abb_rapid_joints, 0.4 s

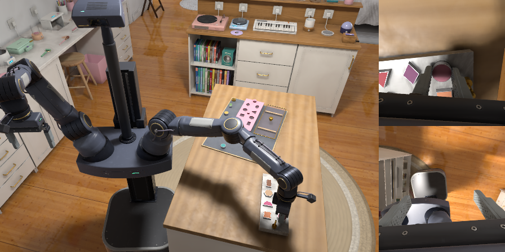R joints -12 10 14 67 -22 110 20, 397 -203 1284, 0 0 -100, 0 -100 0, 110. L joints -117 -60 -116 36 -72 87 33, 465 684 926, 2 6 -100, 90 -43 0, 33. Torso joints 531. Base. Camera 1144 317 1983, -76 1 -65, 2 100 -1
T_ROB_R: MoveAbsJ [-12.1,10.4,14.0,67.2,-21.8,110.5,19.9], vmax, fine, tool0;
T_ROB_R: g_MoveTo 110.0;
T_ROB_L: MoveAbsJ [-117.0,-60.2,-115.5,36.1,-72.0,87.0,32.6], vmax, fine, tool0;
T_ROB_L: g_MoveTo 33.3;
Set_torso [531.0];
Set_base [0.0,0.0,0.0];

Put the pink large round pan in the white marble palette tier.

T_ROB_L: MoveAbsJ [-116.7,-60.6,-115.6,36.7,-72.2,86.3,32.9], vmax, fine, tool0;
T_ROB_L: g_MoveTo 0.3;
Set_base [0.1,0.0,0.0];
